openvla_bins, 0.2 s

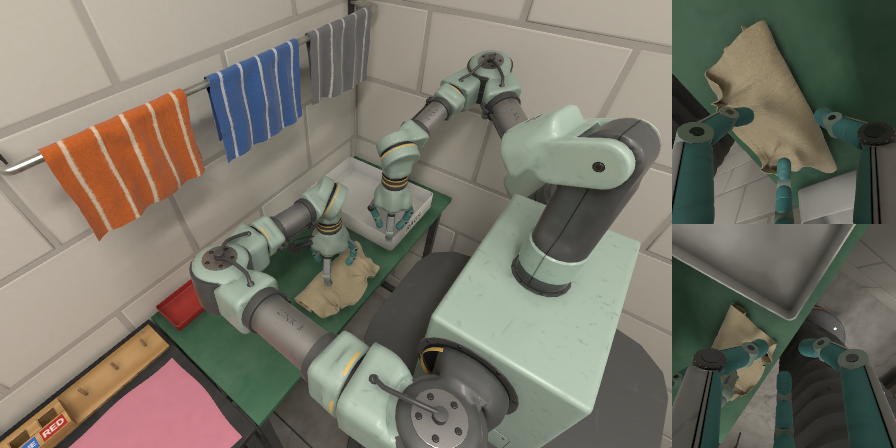R 138 11 933, 3 70 72, 78 43 -45, 39, tips 0 -28 146, 23 14 147, -24 14 146. L -10 109 928, 4 70 72, -78 -43 46, 74, tips 0 45 147, 39 -22 147, -39 -22 147. Base. Camera 1625, -3 -70 -72

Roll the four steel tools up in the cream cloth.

128 128 128 128 128 128 71 128 128 128 128 128 128 128 128 128 128 129 130 128 128 128 149 128 132 128 131 126 128 125 125 128 128 128 128
